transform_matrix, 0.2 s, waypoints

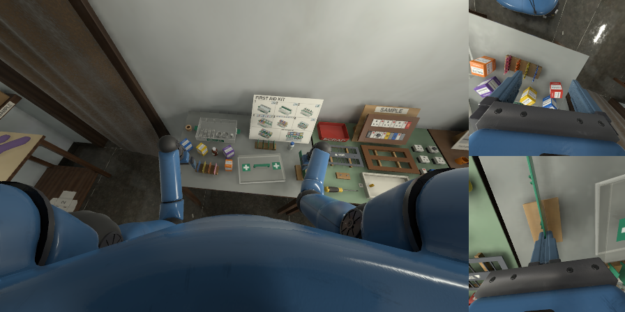R 466 -440 59, 0 0 -100, 7 100 0, 2. L 436 246 196, 4 1 -100, 0 100 1, 94. Base. Camera 95 -2 938, 47 -1 -88, -3 -100 0
right matrix: -0.998 0.066 -0.002 0.466 0.066 0.998 0.000 -0.440 0.002 0.000 -1.000 0.059; gripper: 0.002
left matrix: -0.999 0.000 0.038 0.436 0.000 1.000 0.008 0.246 -0.038 0.008 -0.999 0.196; gripper: 0.094
base: 0.000 0.000 0.000

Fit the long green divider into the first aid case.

right matrix: -0.999 0.040 -0.001 0.469 0.040 0.999 -0.001 -0.438 0.001 -0.001 -1.000 0.095; gripper: 0.000
left matrix: -0.999 0.000 0.038 0.435 0.000 1.000 0.007 0.247 -0.038 0.007 -0.999 0.196
